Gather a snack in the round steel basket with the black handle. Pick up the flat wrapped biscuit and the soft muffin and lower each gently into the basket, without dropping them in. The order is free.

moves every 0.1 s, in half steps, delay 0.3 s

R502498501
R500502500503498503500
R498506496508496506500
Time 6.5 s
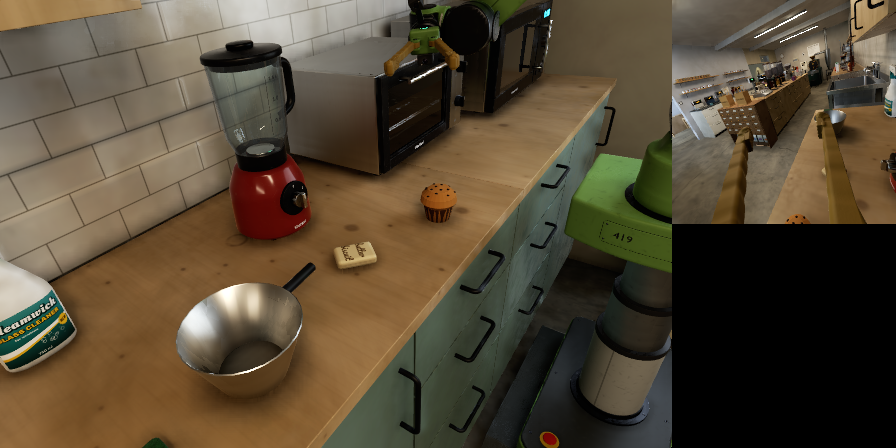C532 R533544445478509403403505523096e641457457

R493510489514492511500
R490514484519488515500
R488518480523488519500
R488522480525486520500
R488524480526486522500
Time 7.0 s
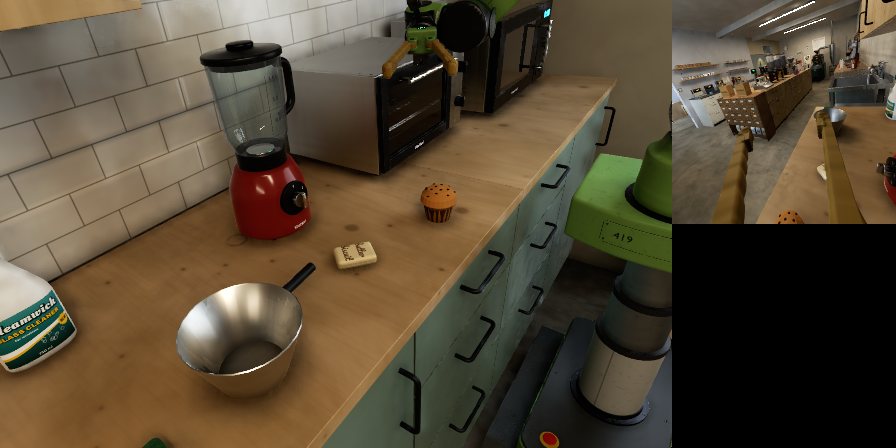C532 R531547442483517403402496517096e640457456

R484528482526486522500
R487528481525484520500
R484530485525484520497
R484532485526486522500
R487532484525486523497
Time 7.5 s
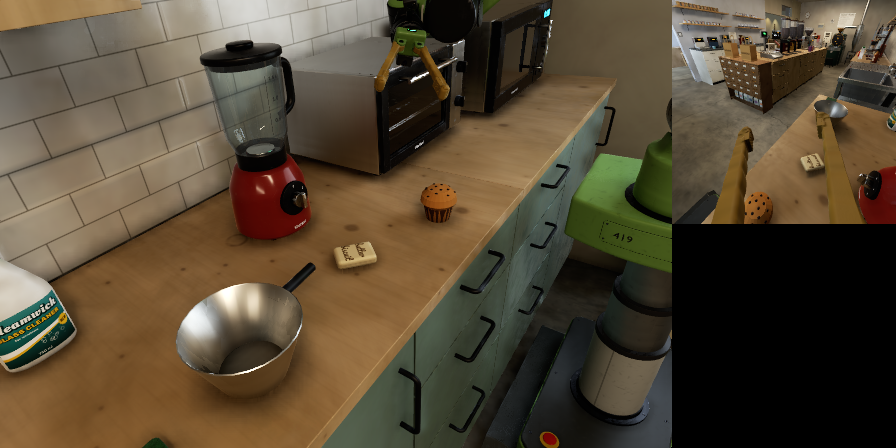C532 R527554436491538408403474499096e640456453

R486532486523484522500
R482534488523484522500
R485534487523484522500
R485536487523484522497
R483536489525484523500
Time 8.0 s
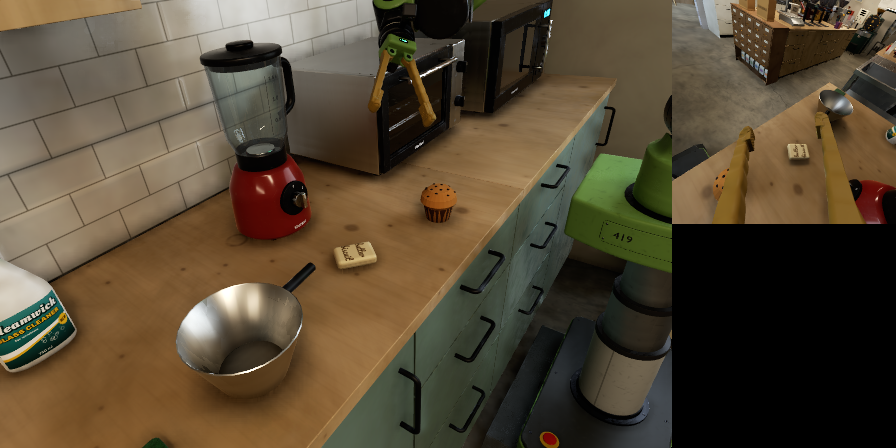C532 R522564431495557418413458476093e639456451

R485536487524484525500
R485536487522484523500
R482538490523484522500
R482536490523484522500
R485536490523482522497
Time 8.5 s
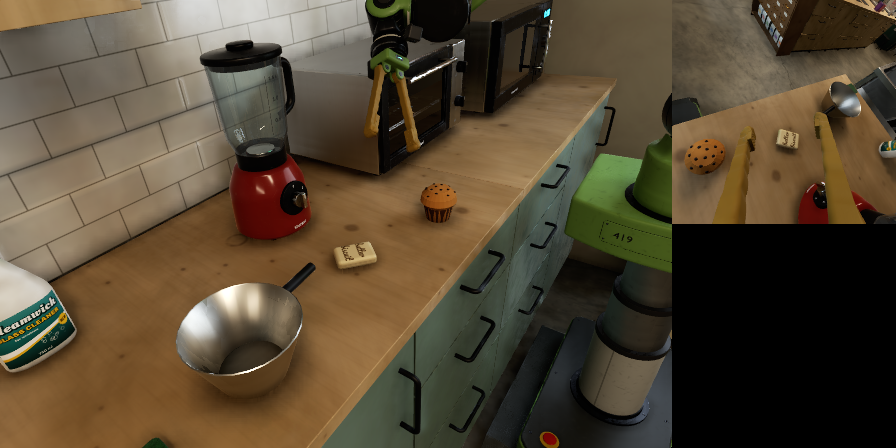C532 R518574427493573432429449452090e639456448

R485536490523482522500
R482536490522484523500
R482536490522484523500
R484536492523482522500
R484536492523482522500
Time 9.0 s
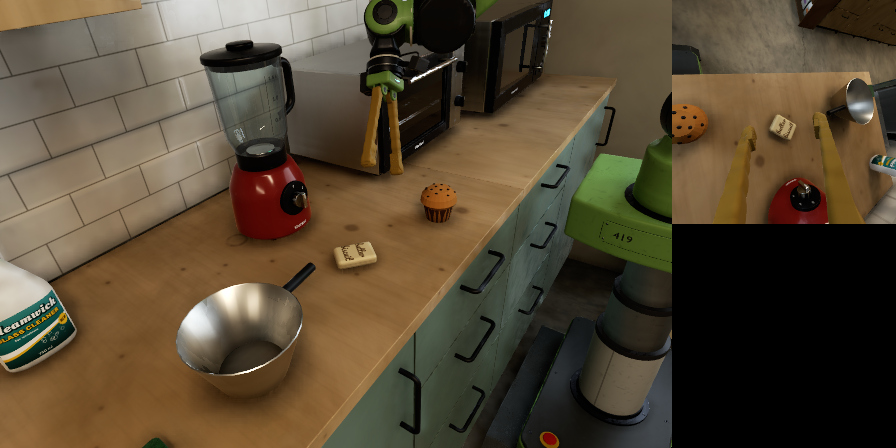C532 R512585424487584448450449430087e637456445

R484534492522482523500
R482534490522482523500
R482534490523482522500
R484534492523482522500
R484534492522482521500
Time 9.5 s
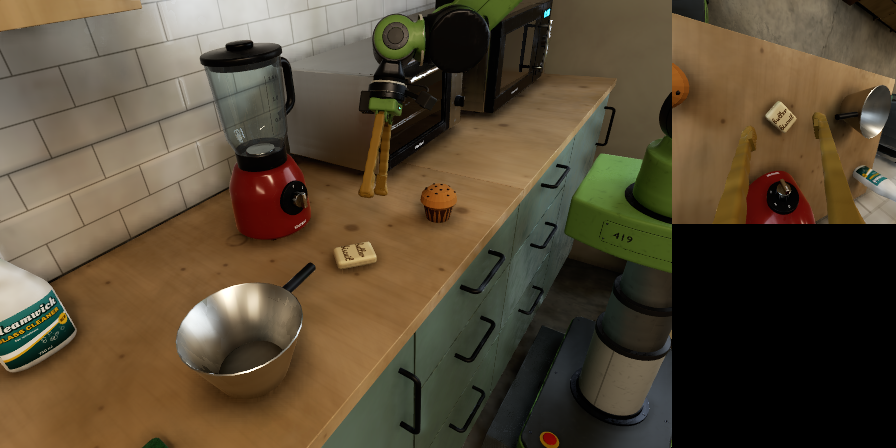C532 R507596421476590464474459413087e635457442

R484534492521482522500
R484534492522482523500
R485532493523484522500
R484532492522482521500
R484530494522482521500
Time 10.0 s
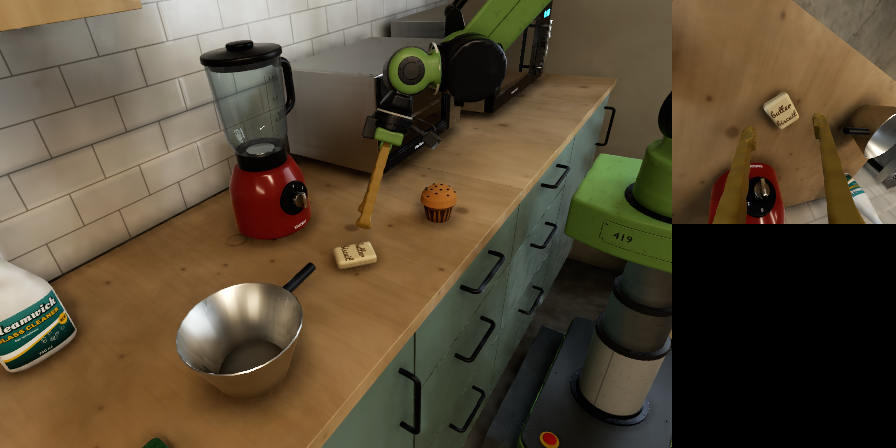C532 R502606418463590479497476403087e631458439

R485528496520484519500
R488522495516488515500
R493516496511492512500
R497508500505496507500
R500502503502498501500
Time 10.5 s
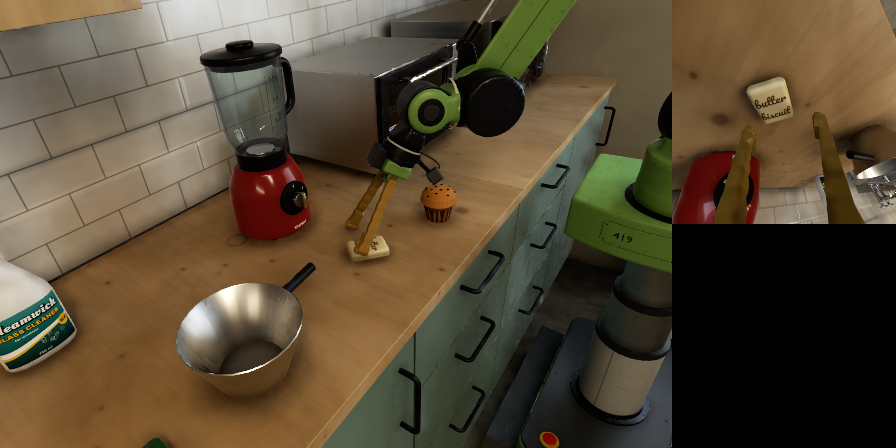C532 R497615416449585489515497401087e623461436

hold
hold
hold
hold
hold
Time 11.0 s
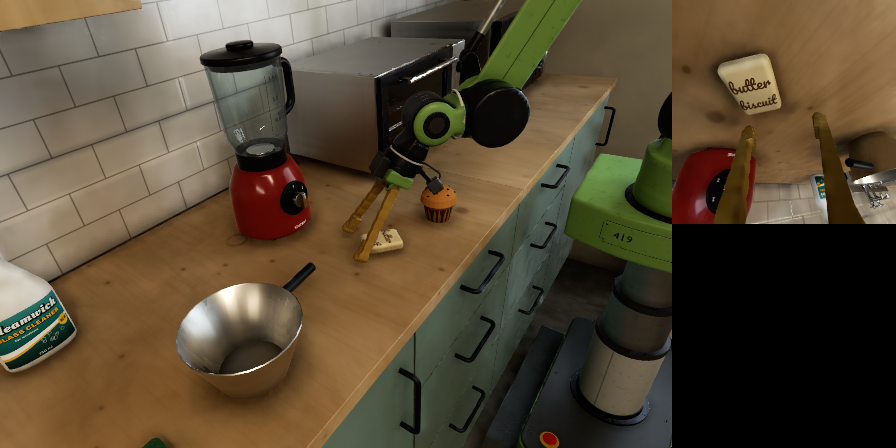C532 R497616415447584491517500402087e621462435

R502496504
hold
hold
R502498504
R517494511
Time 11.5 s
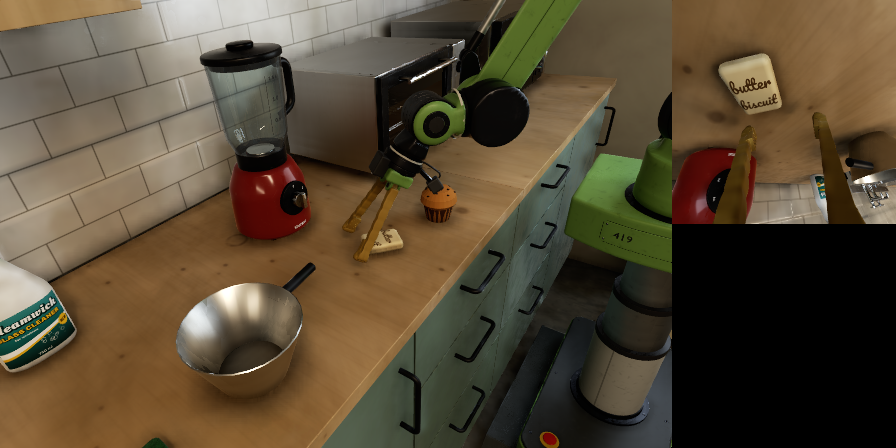C532 R497616416447584491517500401087e622461435

R532492521
R544488528
R547488531500498500500
R544488528
R533492522
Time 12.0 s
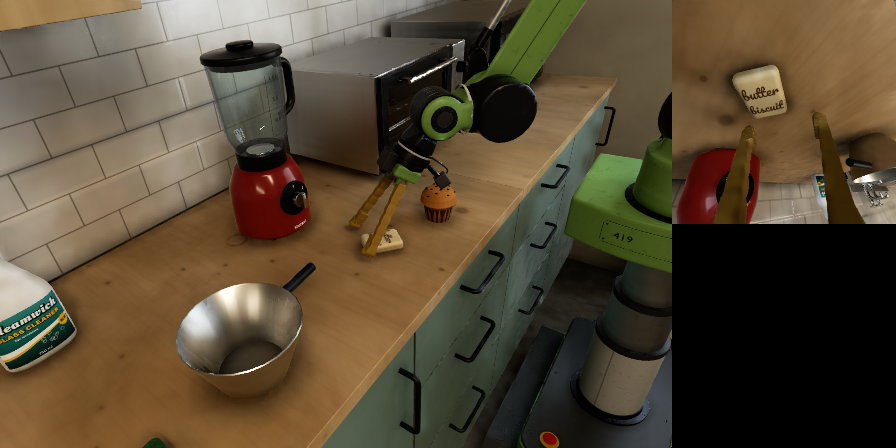C532 R503614419447584491517500401087e627460437

R523504516
R515514513
R504520508
R495524503
R490526500
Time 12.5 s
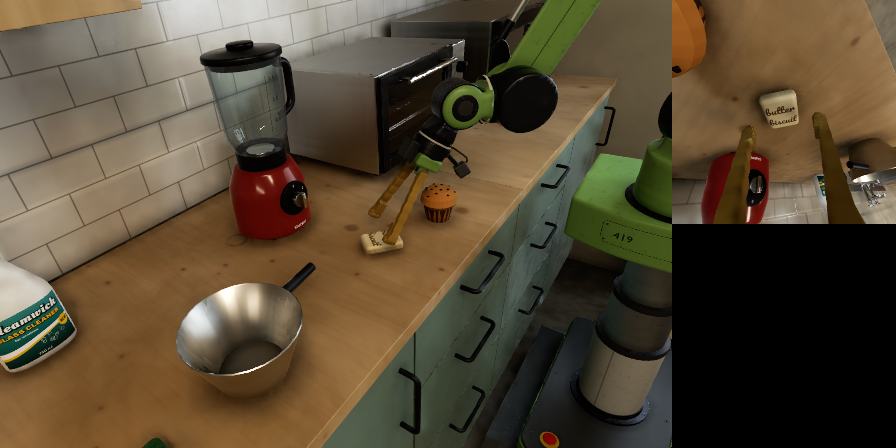C532 R511615424447584490518500402087e632458439

R493522499
R496512502
R500502503
hold
hold
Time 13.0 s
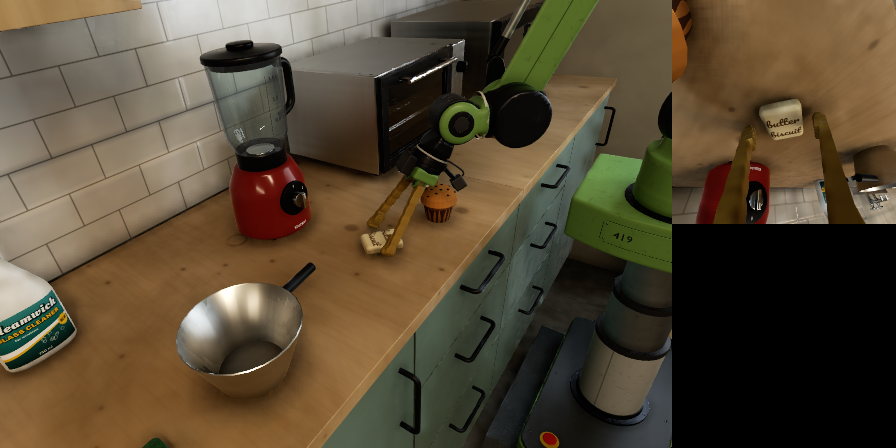C532 R509621424447584490518500402087e624461438

R500498503500500500464
hold
hold
hold
hold
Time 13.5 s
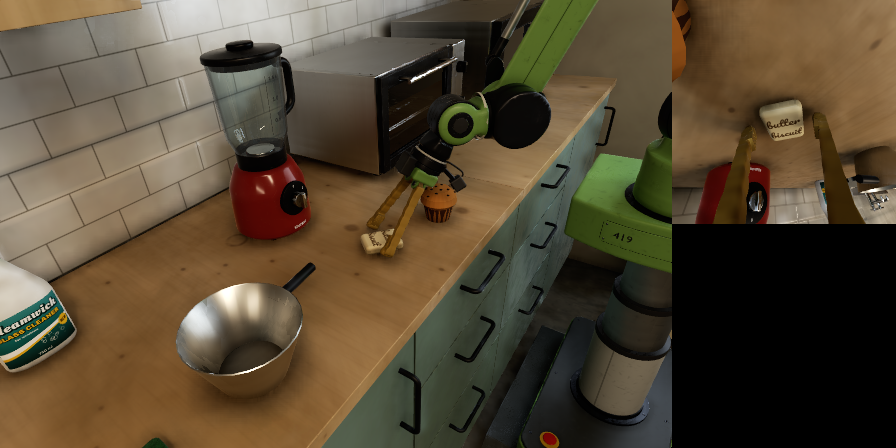C532 R509621424447584490518500402085e624461438

hold
hold
hold
R502496501
R502482501500498500493
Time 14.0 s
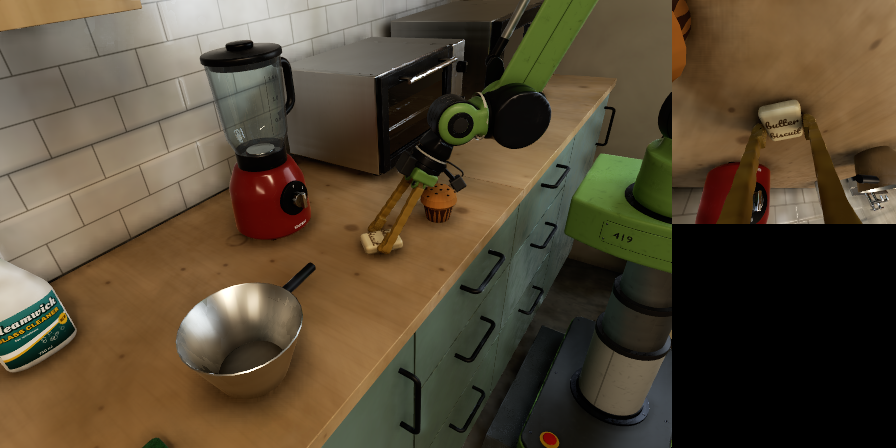C532 R509621424447584490518500402055e624461438

R498464499500498500504
R488452480
R475448458
R466444444499498502500
R461442437499496502500
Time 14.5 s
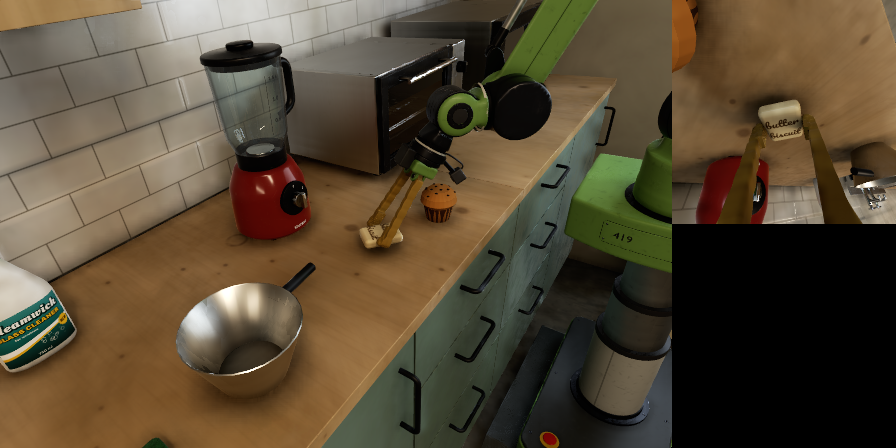C532 R508614422447585490519500402055e630458438

R458444432499496502500
R456448428497496503500
R454452426497494503500
R453456425499494502500
R448466424499496502500
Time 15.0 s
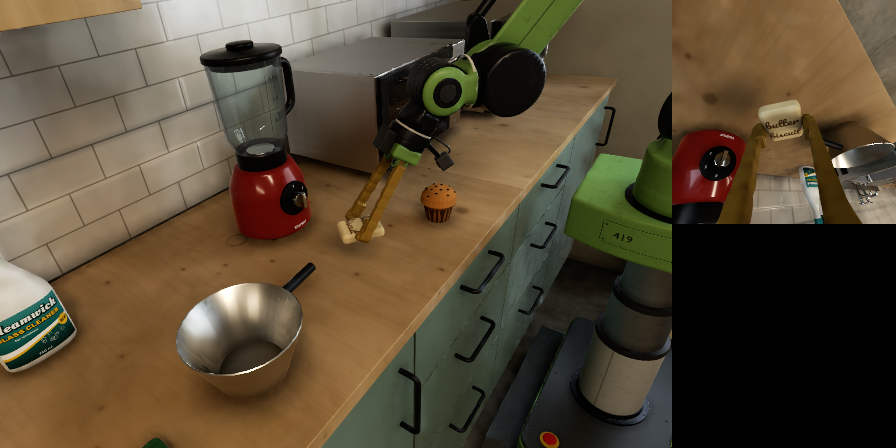C532 R496599404448585489521500402055e635457434

R450474423499496502500
R448482421499494502500
R445488422
R443492422497496503500
R445496422499496502500
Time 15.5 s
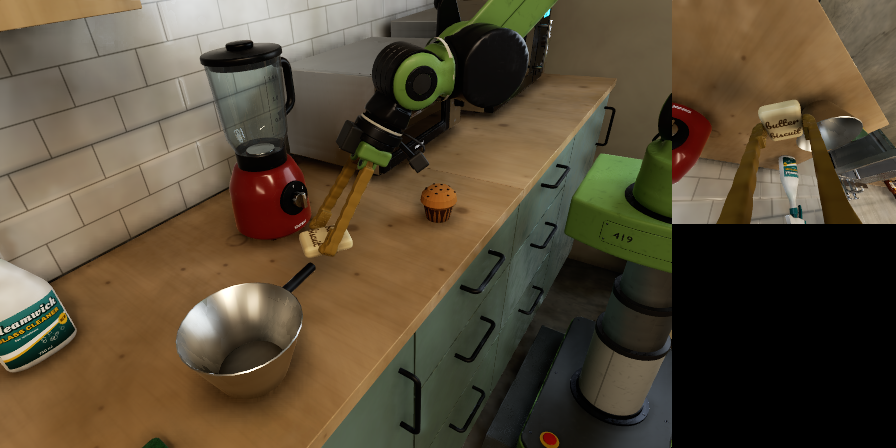C532 R482591382448585487525501403055e628460428

R449498430499496502500
R455500438
R467502455497498500500
R477504471
R489502488499498502500
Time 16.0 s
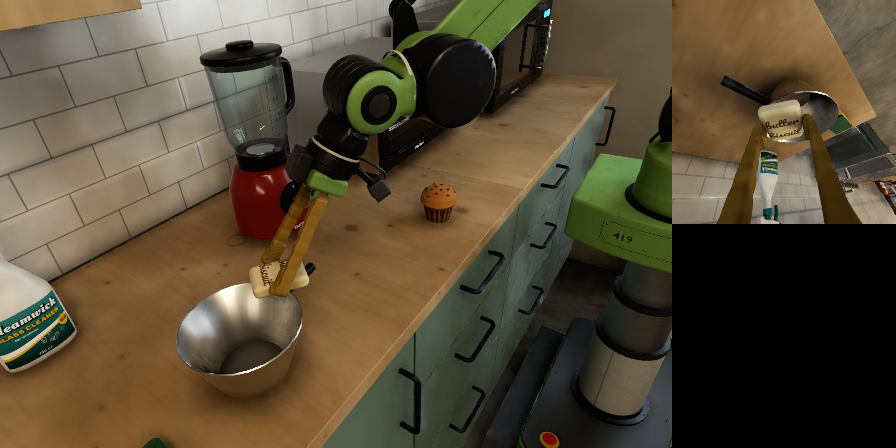C532 R466591362448584486528501404055e615466419

hold
hold
hold
R494514498
R487532494
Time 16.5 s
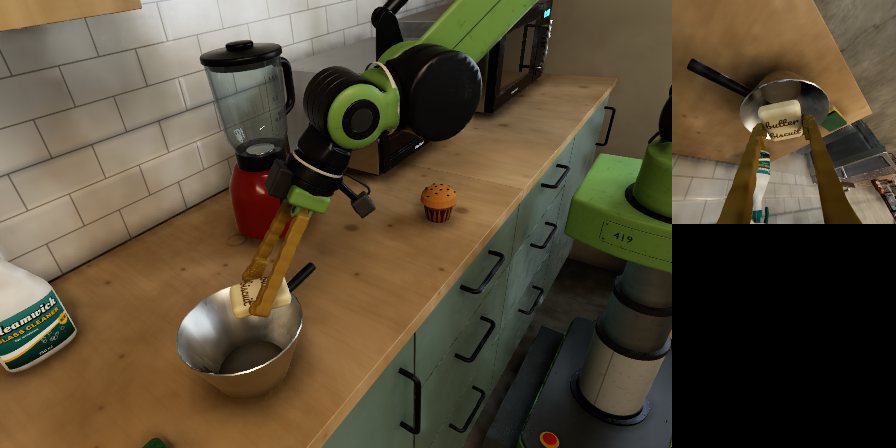C532 R463591357448584484529500404055e612468417

R478556489
R478570489
R481576492
R485572496501502498500
R491556498
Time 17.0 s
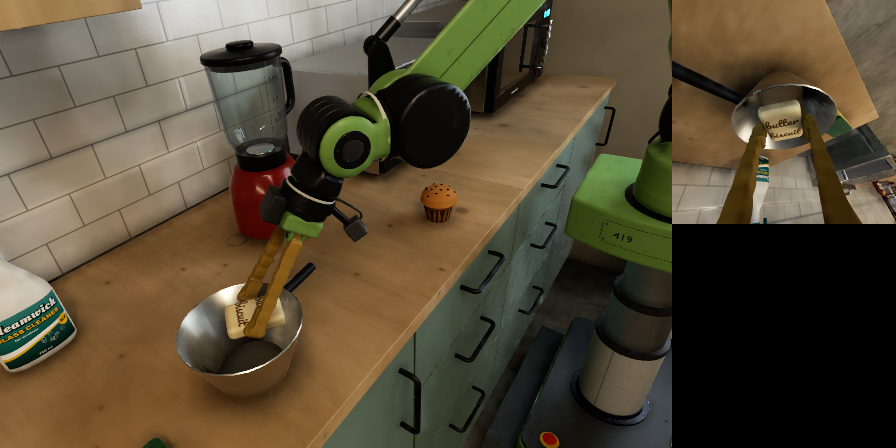C532 R459603355448584484529500404055e603474413

R496540499
R499528502
R497520500
R499510502
hold
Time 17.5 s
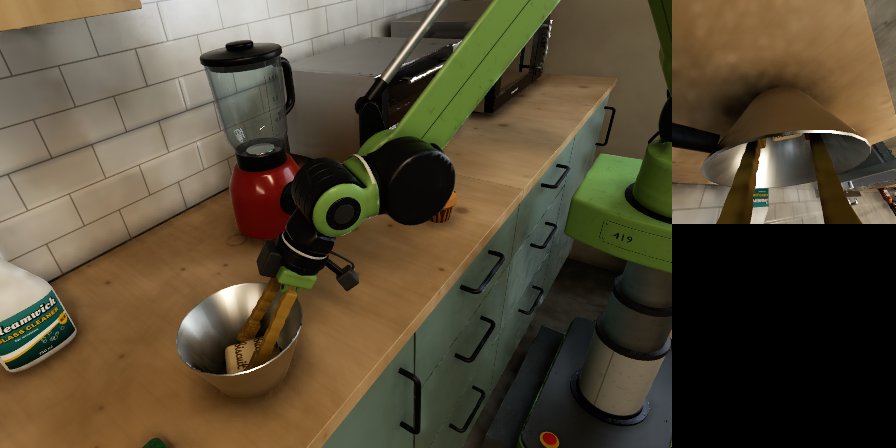C532 R456619354448584485528501404055e594481409

hold
R502504501500500500512
hold
R499502502
hold
hold
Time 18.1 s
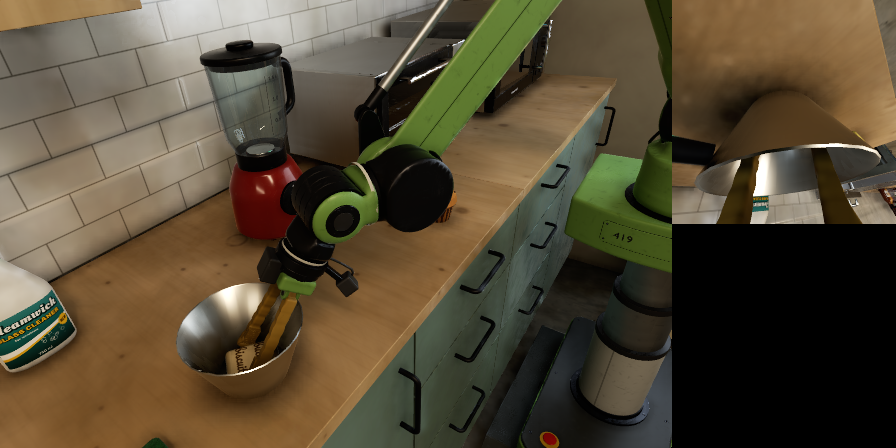C532 R456620354448584485528501404059e593482409

hold
R503486503
R507468504
R512446505
R516424506
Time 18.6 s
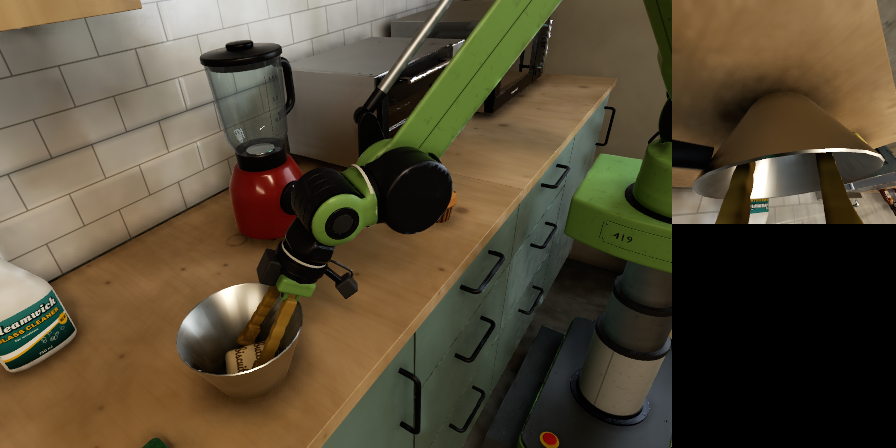C532 R456619354448584485528501404067e594482409

R526416516
R537416530499502502500
R548426549499504502500
R559444567499504502500
R567456576499506502504
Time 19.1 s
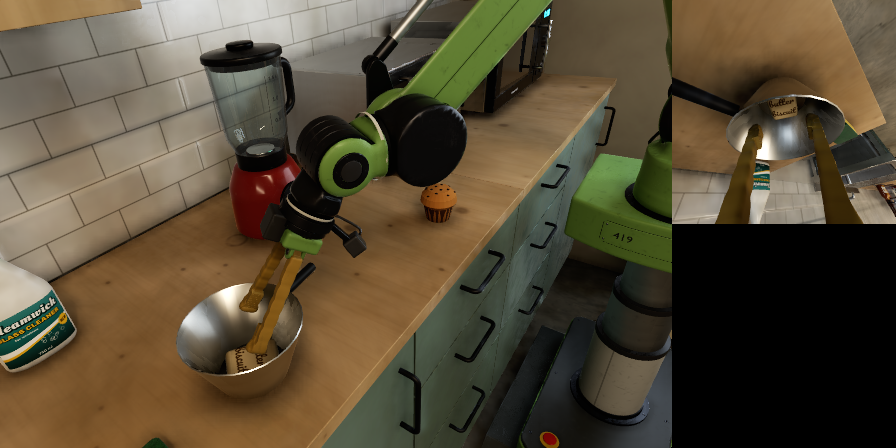C532 R462600358448584485528500404067e607471415

R570462578500508500500
R570468578500508500509
R571474581500508500500
R573480581500508500509
R573488581500508500500
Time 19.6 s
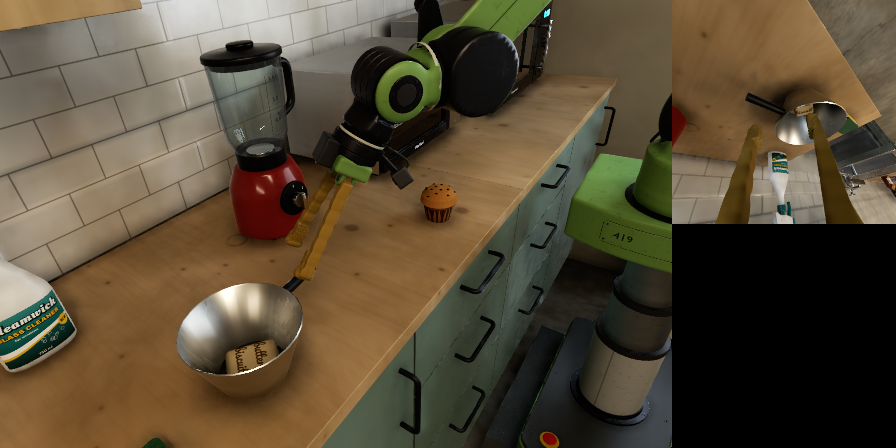C532 R480588377447584488522500402075e628460427

R575496579502510501511
R576504581503510500500
R576512581501510498507
R573518581500510500500
R575522579500508500500
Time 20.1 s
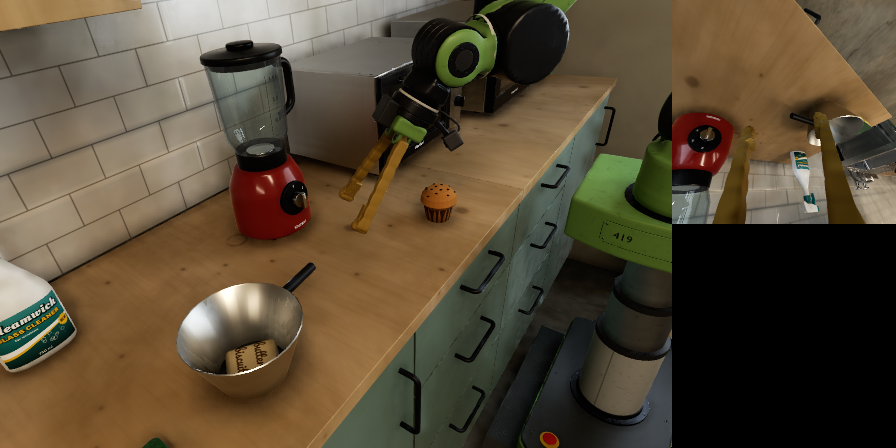C532 R502586399445583492514500401091e649454436

R575522579501508498500
R571522581501510498500
R572522582501510498500
R572522582501508498500
R572520582503508500500
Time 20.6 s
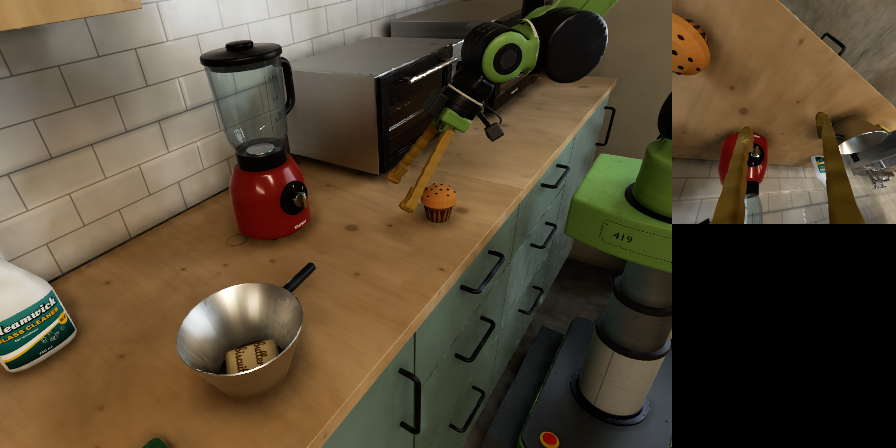C532 R522593420444583496506499400095e665453440

R568518581503508500500
R563518578500506500500
R550516565501506498500
R535514549
R519510531
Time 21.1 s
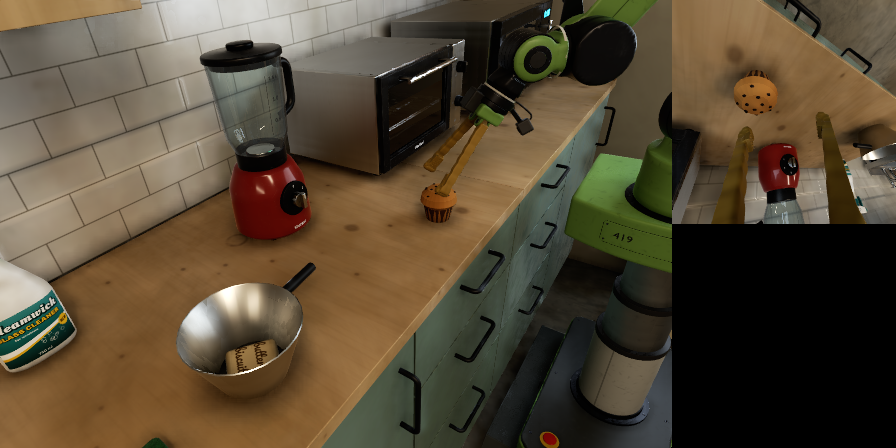C532 R542599441443582499500499400095e679453440

hold
R502500504
hold
hold
R502498504
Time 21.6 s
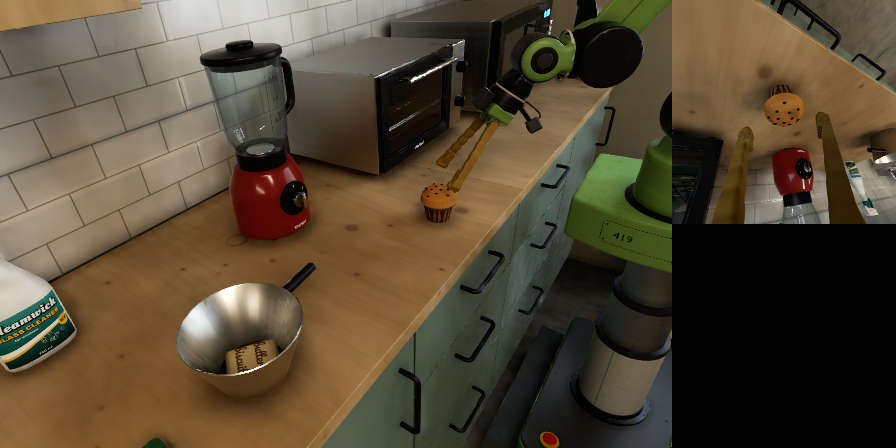C532 R547601447444583501498500400095e680453439

hold
R502498507
hold
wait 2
R497516500499500502500
R494532498499502502500
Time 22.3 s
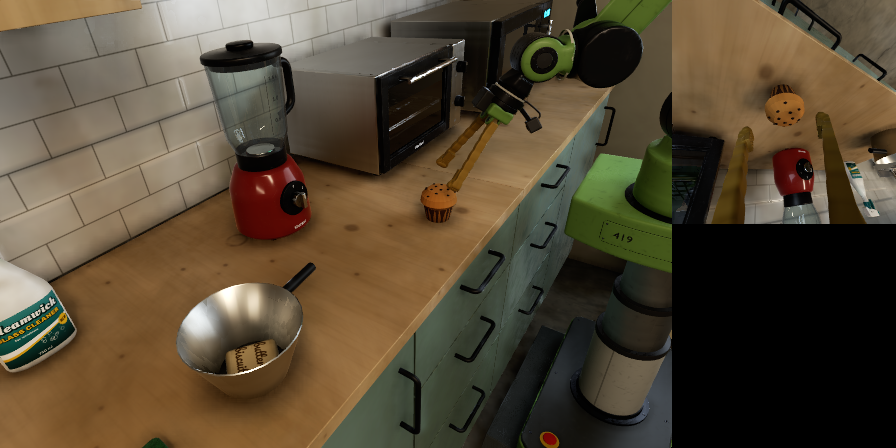C532 R547601447444583501498500400095e681453439

R488540498
R489540501
R489534504
R490524502
R495520503
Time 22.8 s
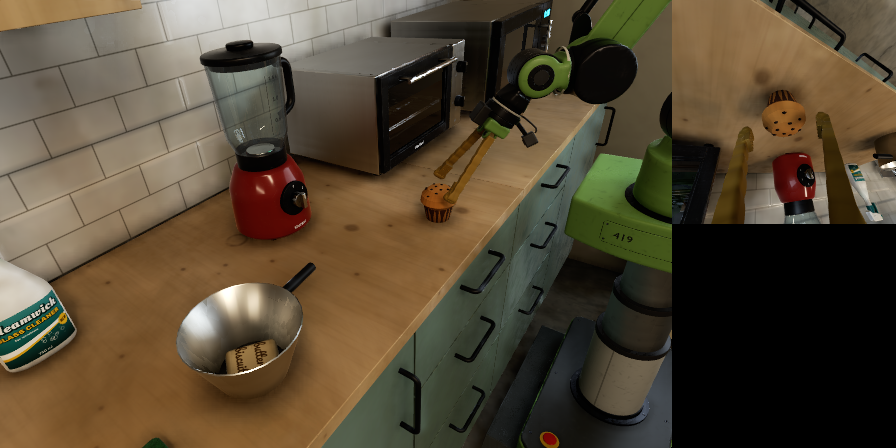C532 R544610447443582502497500400095e664453441

R495518503
R496510502
R500502503
hold
hold
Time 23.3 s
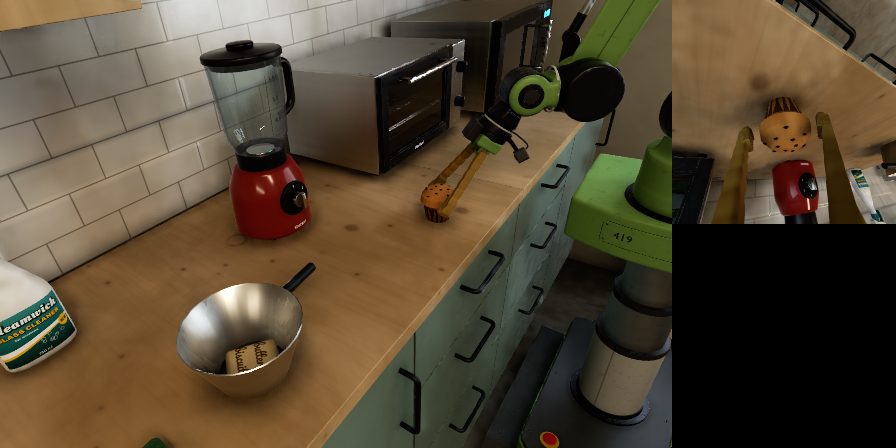C532 R542615447443582501497500400095e652454442

R500498503500500500465
hold
hold
hold
hold
hold
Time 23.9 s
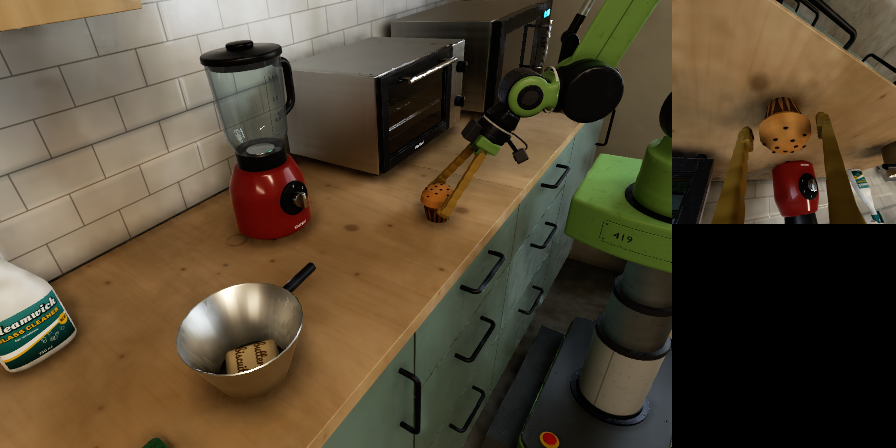C532 R542615447443582502497500400092e652454442

hold
R502498504500500500494
hold
hold
R500496503
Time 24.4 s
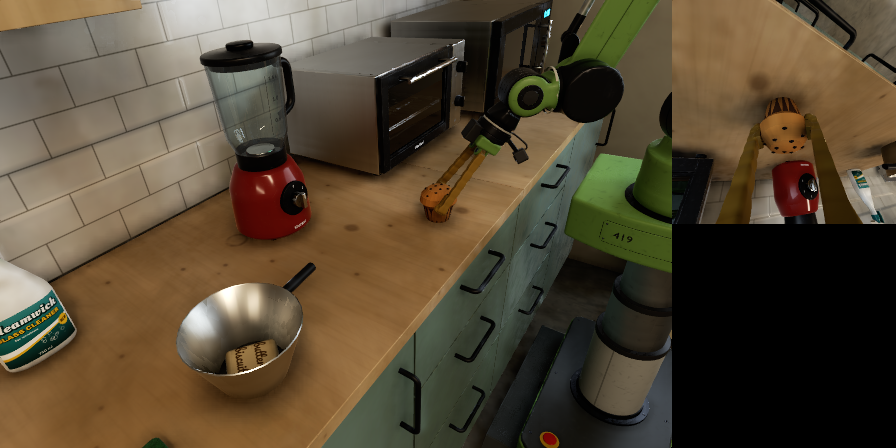C532 R542615447443582502497500400061e652454442

R502482501
R497466497
R479458478500498500500
R461458456500496500500
R449460440499494502500
